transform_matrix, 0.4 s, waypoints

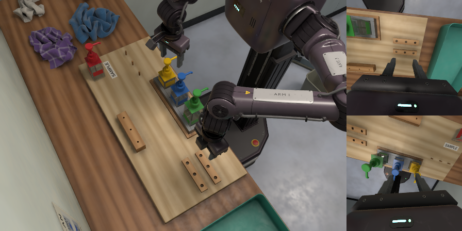R 403 -26 308, -3 0 -100, 35 -94 -1, 60. L 453 294 226, 0 0 -100, -1 100 0, 47. Base. Camera 770 558 1168, -26 -40 -88, -86 50 3
right matrix: 0.935 0.354 -0.030 0.403 0.355 -0.935 0.003 -0.026 -0.027 -0.013 -1.000 0.308; gripper: 0.060
left matrix: -1.000 -0.009 0.001 0.453 -0.009 1.000 0.000 0.294 -0.001 0.000 -1.000 0.226; gripper: 0.047
base: 0.000 0.000 0.000

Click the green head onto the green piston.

done
